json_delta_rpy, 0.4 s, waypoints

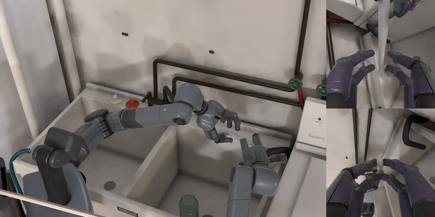R 744 166 494, 29 90 -33, 7 -36 -93, 8, tips 22 -14 174, 22 13 174, -22 6 175, -22 -6 175. L 721 290 466, 60 -5 -80, -74 -41 -53, 31, tips 22 25 176, 22 -25 176, -22 -25 176, -22 25 176. Camera 119 -934 1699, 21 75 -63, 95 -32 -6

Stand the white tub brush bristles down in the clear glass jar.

{"right": {"position": {"x": -2.5, "y": 1.2, "z": -0.8}, "rotation": {"roll": -0.5, "pitch": -0.3, "yaw": 0.5}, "grip": 0.00, "thumb": {"thumb_x": 0.1, "thumb_y": 28.8, "thumb_z": -15.9}, "index": {"index_x": 0.0, "index_y": -41.6, "index_z": -27.3}, "middle": {"middle_x": 0.0, "middle_y": -43.7, "middle_z": -30.7}, "ring": {"ring_x": 0.0, "ring_y": 43.7, "ring_z": -30.7}}, "left": {"position": {"x": -10.5, "y": 1.2, "z": 14.2}, "grip": 0.50, "thumb": {"thumb_x": 0.0, "thumb_y": 25.0, "thumb_z": 0.0}, "index": {"index_x": 0.0, "index_y": -24.8, "index_z": 0.0}, "middle": {"middle_x": 0.0, "middle_y": -25.3, "middle_z": 0.1}, "ring": {"ring_x": 0.0, "ring_y": 24.9, "ring_z": 0.0}}}
